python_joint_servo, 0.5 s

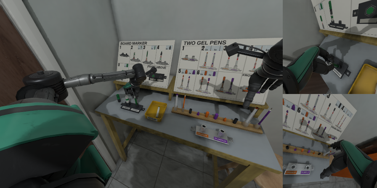R joints 105 16 -86 82 -118 82 -112, 595 33 227, 0 0 -100, 100 0 0, 96, tips 15 -12 123, 21 106 124, 4 106 125, -13 107 122, -28 104 102. L joints 91 85 -91 110 52 -94 108, 444 499 99, 0 -1 -100, -14 -99 1, 4, tips 15 -36 125, 24 -54 126, 6 -57 125, -10 -41 59, -21 -41 53. Torso joints 226. Base. Camera 128 65 493, 53 62 -58, 71 -70 -10
right.servo_j([1.835, 0.273, -1.493, 1.438, -2.067, 1.439, -1.963])
right.gripper.move(0.096)
right.move_thumb(0.015, -0.012, 0.123)
right.move_index(0.021, 0.106, 0.124)
right.move_middle(0.004, 0.106, 0.125)
right.move_ring(-0.013, 0.107, 0.122)
right.move_little(-0.028, 0.104, 0.102)
left.servo_j([1.595, 1.483, -1.583, 1.916, 0.904, -1.645, 1.884])
left.gripper.move(0.004)
left.move_thumb(0.015, -0.036, 0.125)
left.move_index(0.024, -0.054, 0.126)
left.move_middle(0.006, -0.057, 0.125)
left.move_ring(-0.010, -0.041, 0.059)
left.move_little(-0.021, -0.041, 0.053)
torso.move(0.226)
base.move(0.000, 0.000, 0.000)

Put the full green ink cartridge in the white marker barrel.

left.servo_j([1.682, 1.522, -1.457, 1.920, 0.963, -1.784, 1.738])
left.gripper.move(0.000)
left.move_thumb(0.016, -0.042, 0.123)
left.move_index(0.023, -0.051, 0.124)
left.move_middle(0.006, -0.053, 0.123)
left.move_ring(-0.011, -0.042, 0.058)
